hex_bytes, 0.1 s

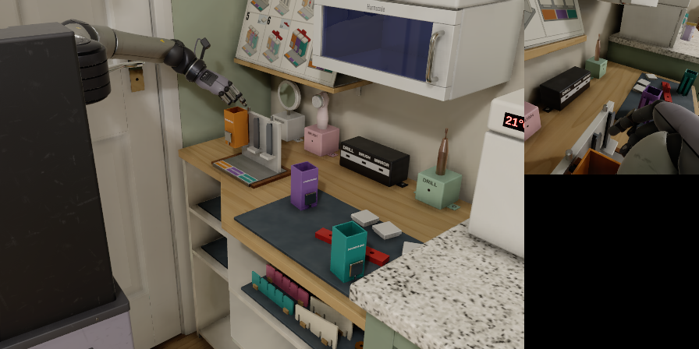R -76 435 1374, 49 77 40, 63 0 -77, 38, tips 12 5 104, 13 75 105, 5 36 62, -8 34 55. Base. Camera 1365, 0 43 90, 100 1 0

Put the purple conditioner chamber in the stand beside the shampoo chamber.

7FD8507E485A7A7740848800800800800800800800800800800800800800800800
